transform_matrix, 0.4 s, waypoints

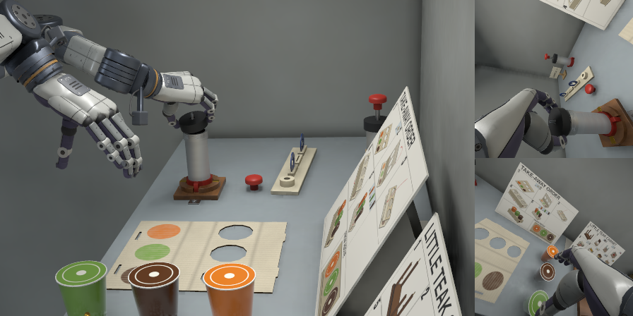R 448 58 251, 0 0 -100, 100 0 0, 96, tips 15 -12 123, 21 106 124, 4 106 125, -13 107 122, -28 104 102. L 419 534 167, -9 63 -77, -91 -37 -19, 53, tips 15 -12 124, 24 -80 126, 6 -79 126, -10 -42 56, -22 -41 51. Base. Camera 942 -838 614, -28 89 -35, 96 28 -7
right matrix: 0.000 1.000 -0.001 0.448 1.000 0.000 0.000 0.058 0.000 -0.001 -1.000 0.251; gripper: 0.096; thumb: 0.015 -0.012 0.123; index: 0.021 0.106 0.124; middle: 0.004 0.106 0.125; ring: -0.013 0.107 0.122; little: -0.028 0.104 0.102
left matrix: 0.406 -0.910 -0.090 0.419 -0.685 -0.368 0.629 0.534 -0.605 -0.193 -0.772 0.167; gripper: 0.053; thumb: 0.015 -0.012 0.124; index: 0.024 -0.080 0.126; middle: 0.006 -0.079 0.126; ring: -0.010 -0.042 0.056; little: -0.022 -0.041 0.051
base: 0.000 0.000 0.000

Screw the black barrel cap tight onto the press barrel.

right matrix: 0.000 1.000 -0.001 0.447 1.000 0.000 0.000 0.059 0.000 -0.001 -1.000 0.251
left matrix: 0.388 -0.915 -0.114 0.420 -0.725 -0.379 0.575 0.536 -0.569 -0.140 -0.810 0.165; gripper: 0.038; thumb: 0.016 -0.027 0.123; index: 0.023 -0.072 0.125; middle: 0.006 -0.071 0.124; little: -0.021 -0.041 0.052
